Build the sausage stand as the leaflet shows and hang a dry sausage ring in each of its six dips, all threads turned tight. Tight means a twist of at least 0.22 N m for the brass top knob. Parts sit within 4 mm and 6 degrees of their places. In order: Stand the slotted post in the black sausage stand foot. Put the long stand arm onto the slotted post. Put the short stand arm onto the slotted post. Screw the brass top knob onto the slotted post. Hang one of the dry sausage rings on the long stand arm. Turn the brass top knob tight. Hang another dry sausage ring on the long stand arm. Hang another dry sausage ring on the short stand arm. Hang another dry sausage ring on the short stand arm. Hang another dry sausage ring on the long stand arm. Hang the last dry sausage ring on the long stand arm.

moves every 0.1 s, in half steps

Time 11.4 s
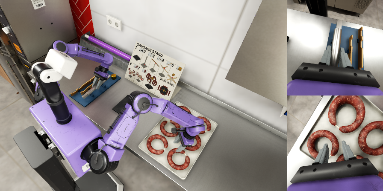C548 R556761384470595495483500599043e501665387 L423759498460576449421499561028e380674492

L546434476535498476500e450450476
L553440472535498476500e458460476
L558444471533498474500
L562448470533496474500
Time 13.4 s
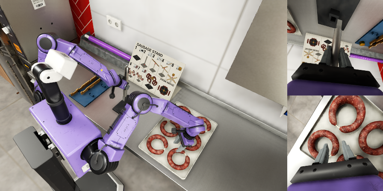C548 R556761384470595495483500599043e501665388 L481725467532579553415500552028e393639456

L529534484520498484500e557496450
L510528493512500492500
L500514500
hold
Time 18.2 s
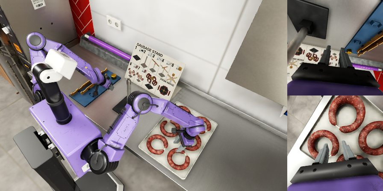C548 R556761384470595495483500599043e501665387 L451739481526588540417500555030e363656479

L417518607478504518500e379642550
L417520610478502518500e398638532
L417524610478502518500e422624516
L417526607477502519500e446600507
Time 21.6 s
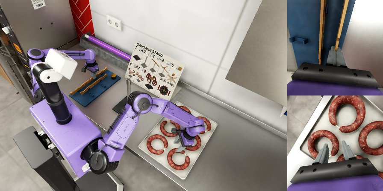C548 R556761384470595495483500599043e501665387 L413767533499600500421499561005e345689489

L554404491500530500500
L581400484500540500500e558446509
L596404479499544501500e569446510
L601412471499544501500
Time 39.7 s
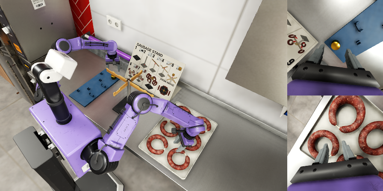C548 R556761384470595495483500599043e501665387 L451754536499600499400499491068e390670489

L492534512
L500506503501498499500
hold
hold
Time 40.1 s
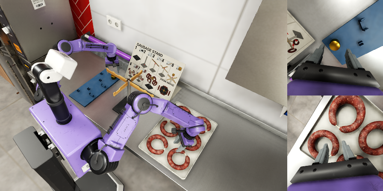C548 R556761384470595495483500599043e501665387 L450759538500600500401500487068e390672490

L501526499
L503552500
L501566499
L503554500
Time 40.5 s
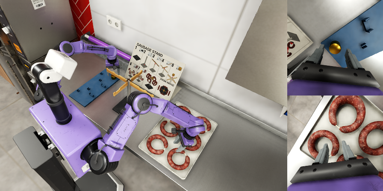C548 R556761384470595495483500599043e501665387 L451766538500600500401500487068e392675491

L501538499
L499522499
L499510499
hold
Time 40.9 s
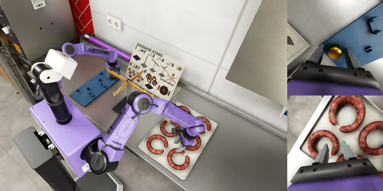C548 R556761384470595495483500599043e501665387 L451771538500600500401500487068e393677491

hold
L500500500500500500460
L500500500500500500460
L500500500500500500460
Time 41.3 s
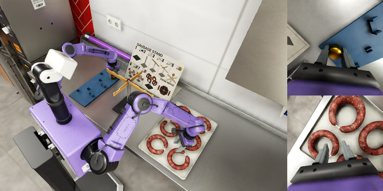C548 R556761384470595495483500599043e501665387 L451771538500600500401500487041e393677491

L500500500500500500490
L500500500500500500490
L500500500500500500490
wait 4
L500476500
L503450500500498500500
L517416498500492500500e496468487
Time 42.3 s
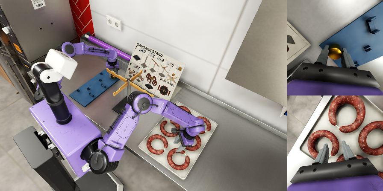C548 R556761384470595495483500599043e501665387 L451768538500600500401500487041e392675491

L536398491500484500500e509466481
L554388482500480500500
L565390475500478500500
L569396466500478500500
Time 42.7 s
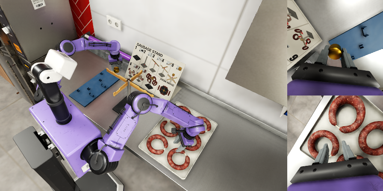C548 R556761384470595495483500599043e500665387 L459750536500600500403500476041e396669486

L568400456500478500500
L564402446500478500500
L562402437500478500500e531466463
L556406428500480500500
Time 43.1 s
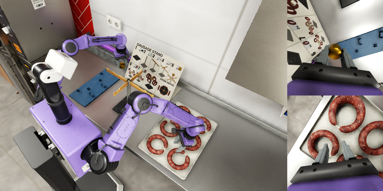C548 R556761384470595495483500599043e500665387 L471732527500600500407500463041e403662479

L552410421500480500500
L547416415500478500500
L541418409500478500500
L535422402499478499500
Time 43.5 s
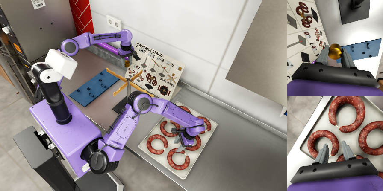C548 R556761384470595495483500599043e501665387 L480717512500600501413500451041e407655471

L528426398499478499500
L522432392499478501500
L518436390499478501500e498462445
L514442386499478501500
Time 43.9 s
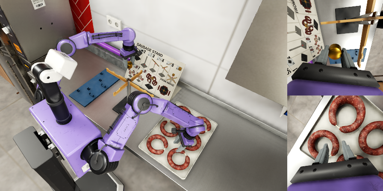C548 R556761384470595495483500599043e501665387 L484704494500600500420500439041e407647460

L508450383500478500500
L501462378500478500500
L496476378500480500500
L493504405497484500500
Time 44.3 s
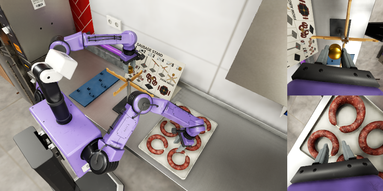C548 R556761384470595495483500599043e501665388 L485697473500600501429501429041e405640449

L494526438497488500500
L497530473
hold
L499504501500500500500
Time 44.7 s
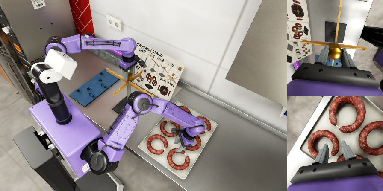C548 R556761384470595495483500599043e501665387 L485701464500600500433500426041e403638445

Le497502506
hold
hold
hold
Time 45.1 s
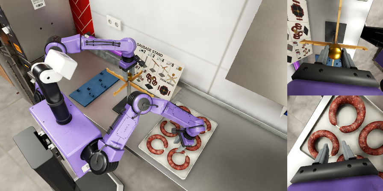C548 R556761384470595495483500599043e501665387 L485701464500600500433500426041e403638445

L499506501
L499514501
L499518499
L499516499
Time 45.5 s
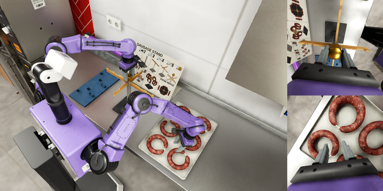C548 R556761384470595495483500599043e501665387 L484703465500600500433500426041e403639445

L499512499
L500508500
L500504500
hold
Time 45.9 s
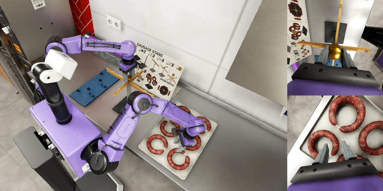C548 R556761384470595495483500599043e501665387 L484705465500600500433500426041e404639445

hold
hold
R500524500 L499500499500546500500
R500546500 L500500500500592500500e488512546
R499560501499500501500 L500500500500626500500
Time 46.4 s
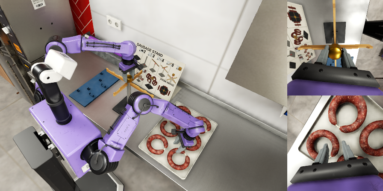C548 R556764384470595495483500599043e502667388 L484705464500600500418500443041e403639448

R500554500 L501500501499632499500
R500540500 L500500500497632500500e491528566
R500526500 L500500500499634499500
R500514500 L499500499499634499500
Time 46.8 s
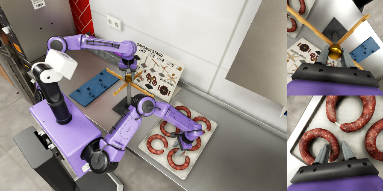C548 R556772384469595494483500599043e505671389 L484705465500600500402500522041e401644460

R500508500501500499460 L500500500499634499500e497538558
R499504499500500500460 L500500500499634499500
R500502500500500500470 L501500499499634499500e502544555
L501500499499632499500
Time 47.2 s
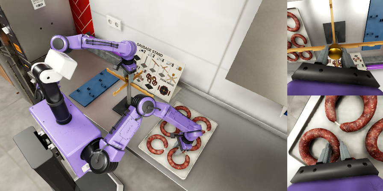C548 R556773384470595495483500599031e505671389 L484705465500600500450500587041e401650469

L501500499500632500500e507546548
L501500499500634500500
L501500499500634500500
L501500499499634501500e510550534
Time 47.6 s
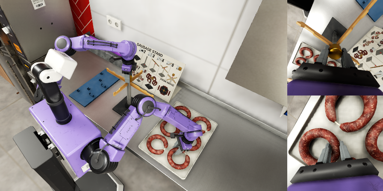C548 R556773384470595495483500599031e505671389 L484705465500600500530500595041e402658477

L501500499500634500500
L501500499500634500500e513554532
L500500500499634499500
L500500500499632501500e515552525
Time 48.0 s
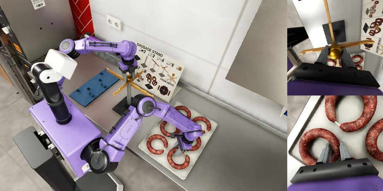C548 R556773384470595495483500599031e505671389 L484705465500600500591500542041e404667482

L500500500500632500500
L500500497500634500500e521552516
L500500497500634500500
L500500497500634500500
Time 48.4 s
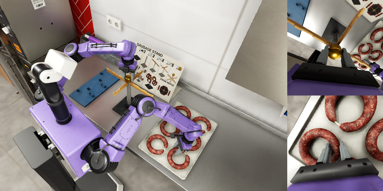C548 R556773384470595495483500599031e505671389 L484705465500600500592500462041e407676486

L501500499500634500500
L501500499500634500500e510522505
L501500499500634500500e501504501
L500500500500634500500e497494500
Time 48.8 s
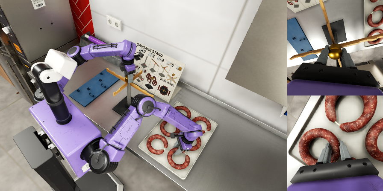C548 R556773384470595495483500599031e505671389 L484705465500600500534500406041e409681487

L500500500500634500500e497498500
L500500500500634500500e500502500
L500500500500632500500
L501500499500634500500
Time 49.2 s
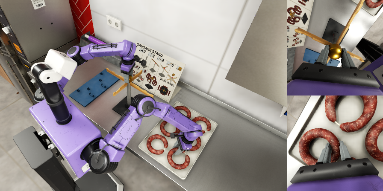C548 R556773384470595495483500599031e505671389 L484706465500600500454500411041e409681487

L501500499500628500500
L501500499500600500500
L500500500500564500513
L500500500500530500500
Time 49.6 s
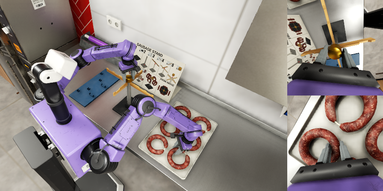C548 R556773384470595495483500599031e505671389 L484705464500600500410500457054e412687487

L500502500
hold
L501502499500498500500
L500500500500488500500
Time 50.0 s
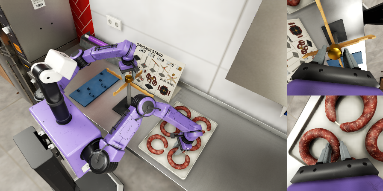C548 R556773384470595495483500599031e505671389 L484706464500600500408500462054e412687487

L500500500500472500500
L501500501500434500500
L500500500500400500500
L501498499500376500500e479452495
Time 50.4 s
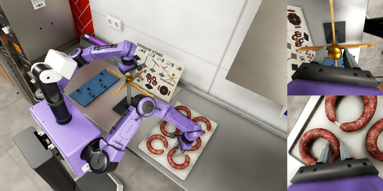C548 R556773384470595495483500599031e505671389 L484706464500600500426500433054e410684487

L501498499500368500500
L501498501500366500500e481452491
L501500501500366500500
L501500501500366500500
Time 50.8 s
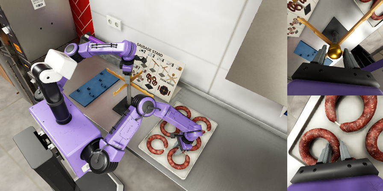C548 R556773384470595495483500599031e505671389 L484706464500600500499500400054e407675485

L500500500500366500500e481452482
L500498500500366500500
L500498500500368500500
L501498499501368499500e484452474
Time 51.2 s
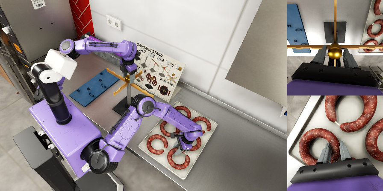C548 R556773384470595495483500599031e505671389 L484706465500600500573500432054e404665481

L501500499500368500500
L501500499500366500500
L501500501500366500500e490454466
L500498500500366500500
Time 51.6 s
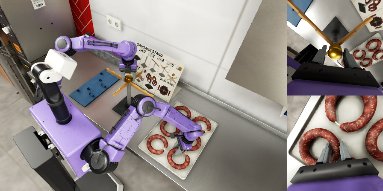C548 R556773384470595495483500599031e505671389 L484706464500600500600500507054e402657476

L500500500500368500500
L500500500500368500500e496458455
L500500500500366500500
L500498500500366500500
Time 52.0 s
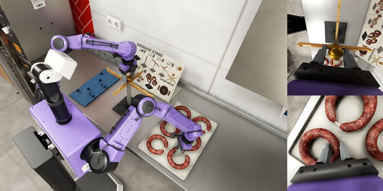C548 R556773384470595495483500599031e505671389 L484706464500600500562500578054e400649468

L501498499500366500500e502464446
L501500499500368500500
L501500501500366500500
L501500501500366500500
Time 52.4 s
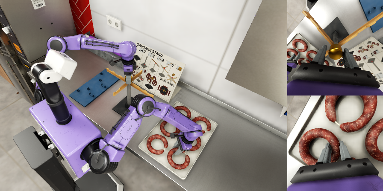C548 R556773384470595495483500599031e505671389 L484706464500600500484500599054e401643458

L500498500500366500500e511476441
L500500500500368500500
L500500500500368500500
L500500500500366500500
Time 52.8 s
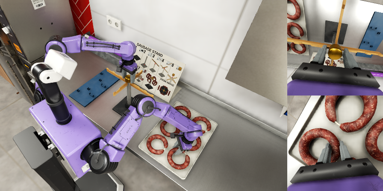C548 R556773384470595495483500599031e505671389 L484706465500600500417500555054e403639447

L501500499500366500500
L501500499500366500500e517494448
L501500501500368500500e509498472
L501500501500368500500e505500487
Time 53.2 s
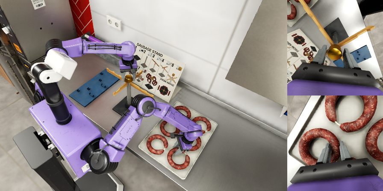C548 R556773384470595495483500599031e505671389 L484706464500600500403500476054e406638437

L501500501500374500500
L500500500500412500500
L500498500500456500500
hold
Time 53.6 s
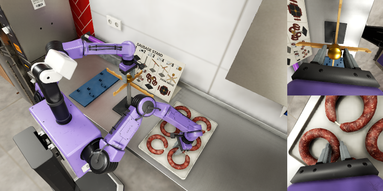C548 R556773384470595495483500599031e505671389 L484706464500600500433500426054e407638434

L500500500500500500460
L501502501500500500460
L500500500500500500460
L500500500500500500490
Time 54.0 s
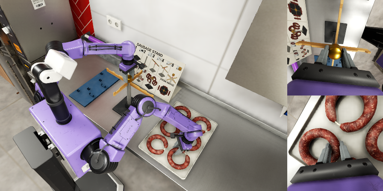C548 R556773384470595495483500599031e505671389 L484706464500600500434500425041e408638434

L500500500500500500490
L500500500500500500490
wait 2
R499478501 L500500500500546500500
R499454501500502503500e486478497 L500500500500594500500
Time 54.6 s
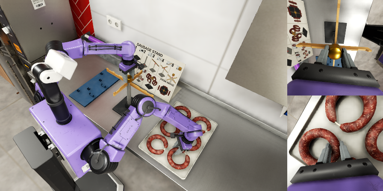C548 R556772384469595495483500599031e505671389 L484706464500600500424500435042e407638434

R496436507501508513500 L500502500500628500500
R491434511501514524500 L499502501499634499500e479506569
R489438518502520534500 L500502500499632499500
R489442524503522538500 L501502499500634500500
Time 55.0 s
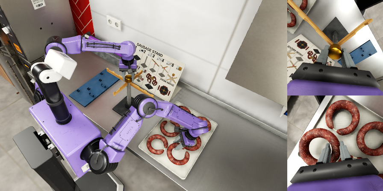C548 R554760386456590499492497600031e506667384 L484706465500600500401500511042e404638445

R488446531504522540500 L501502499500634500500e486520567
R486446535504522540500 L501502499499634501500
R484448539503522538500 L500502500497632500500
R483448543503522538500 L499502501497632500500
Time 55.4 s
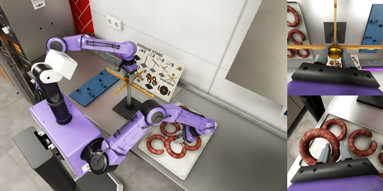C548 R552751392436577508507496600031e514667376 L484706464500600500441499581042e401642456

R484452545503522538500 L500502500499634499500e494534563
R486452546504522540500 L500502500499634499500
R484454548504522540500 L500502500500634500500
R484454548504522540500 L500502500499634501500e501542554
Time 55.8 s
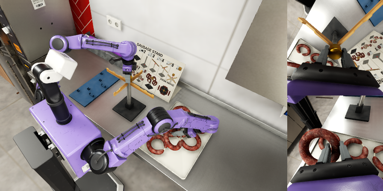C548 R549743401422559519521497598031e521670367 L484706465500600500520500598042e400648466

R483456549504522540500 L500502497500634500500
R484458550504522540500 L499502499500634500500
R483460552503522538500 L499502499500634500500e508548544
R483460552503522538500 L500502500500634500500
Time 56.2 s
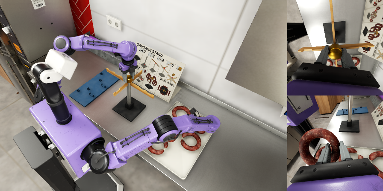C548 R546735410413539531534502594031e526674361 L484706464500600501586500551042e401656475

R483460552503524538500 L500502500499634501500
R483460552503522538500e512516486 L500502500497634500500e513550534
R483462552503522538500 L499502499500634500500
R480464552503522541500 L499502499500634500500e514554530
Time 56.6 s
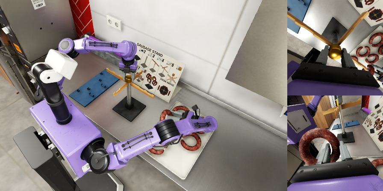C548 R543729419412518543546510588031e528677358 L484706465500600500596500471042e403664481

R480466552503522541500 L499502499500634500500
R481466553503522538500 L500502497500634500500
R480468552503522538500 L500502497500634500500e519552518
R478470553503524538500 L499502499500634500500
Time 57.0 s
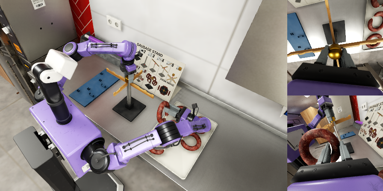C548 R539723429417496555554521582031e529678357 L485706465500600500544500410042e406673485

R476472550503524538500 L499502499500634500500e524556514
R474474551503522538500 L499502499500634500500
R469480548503522538500e494490508 L499502499500634500500e513526505
R470486544503520535500 L499502499500634500500
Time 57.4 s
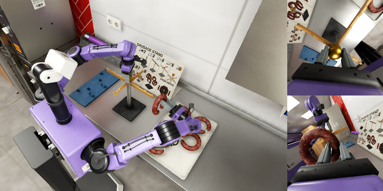C548 R535719438429476566558533574031e529676357 L485706465500600500463500407042e409681487

R478492529501514524500 L499502499500634500500
R488496514 L499502499500628500500
R497498503500502503500 L501502499499598501500
L501502499499564501512
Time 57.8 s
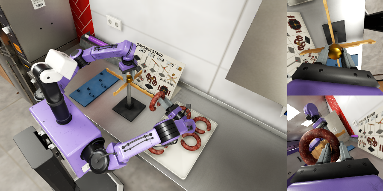C548 R532718440434471569559537572031e528676358 L484706465500600500411500454044e411686487

L500502497500530500500
L499500499500512500500
hold
L499498499500498500500
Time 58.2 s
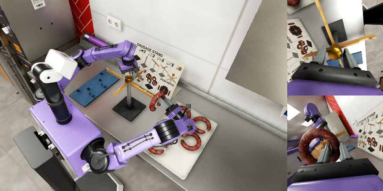C548 R532718440434471569559537572031e528676358 L484706465500600500408500462054e412687487

L499500499500488500500
L500500500500472500500
L499500501500436500500
L499500501500400500500e483468499
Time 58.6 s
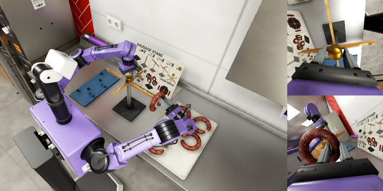C548 R533718440434471569559537572031e528676358 L485706465500600500420500441054e411686487

L499498499500376500500
L499498499500368500500e480454494
L500498500500366500500
L500498500500366500500
